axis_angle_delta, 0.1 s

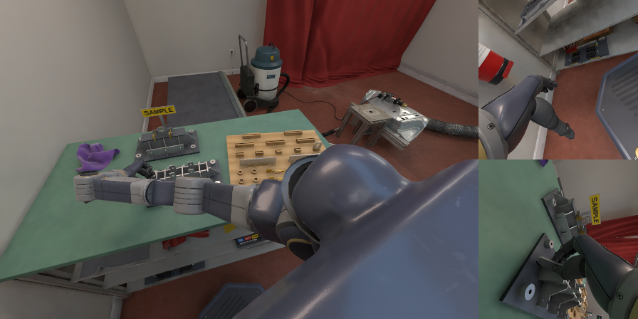R 638 -94 927, -19 -50 -84, 89 -45 7, 0, tips 14 40 124, 23 53 125, 5 53 126, -10 43 55, -22 42 51. L 92 272 522, 0 0 -100, -100 0 0, 96, tips 15 12 123, 21 -106 124, 4 -106 125, -13 -107 122, -28 -104 102. Base. Head -45 48. Camera 89 -54 1512, 47 -47 -74, -70 -71 0

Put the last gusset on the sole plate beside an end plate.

right position: -0.1 -0.2 -0.4; rotation: 0.00 0.90 0.43 0.6; thumb: 0.0 2.1 -0.9; index: -0.2 -1.0 -0.4; middle: 0.0 -1.1 -0.6; ring: 0.0 0.0 0.0; little: 0.0 0.0 0.0
left position: 0.0 0.0 0.0; rotation: 0.99 -0.17 -0.01 0.1
